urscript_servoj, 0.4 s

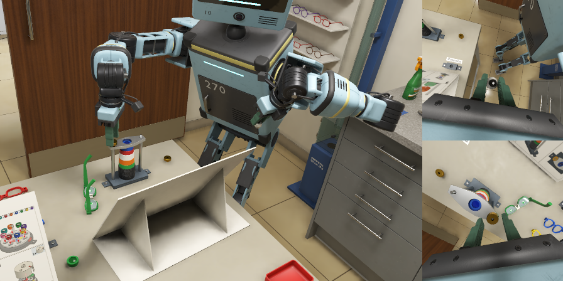R joints 123 10 -89 53 -84 97 106, 629 -92 174, -1 0 -100, 89 46 -1, 40. L joints 138 75 -90 128 135 -85 126, 316 236 242, -20 -49 -85, -93 36 1, 23. Torso joints 422. Base. Camera 1400 677 888, -74 -41 -54, -55 83 12
servoj([2.1552, 0.1739, -1.5619, 0.9254, -1.4654, 1.6898, 1.8508]) # right
rq_move(162) # right
servoj([2.4073, 1.3108, -1.5784, 2.2381, 2.3520, -1.4846, 2.1985]) # left
rq_move(202) # left
set_torso([0.422])
set_base([0.000, 0.000, 0.0000])

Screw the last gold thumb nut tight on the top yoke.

servoj([2.2011, 0.2461, -1.4923, 1.1594, -1.4322, 1.7634, 1.1249]) # right
rq_move(223) # left
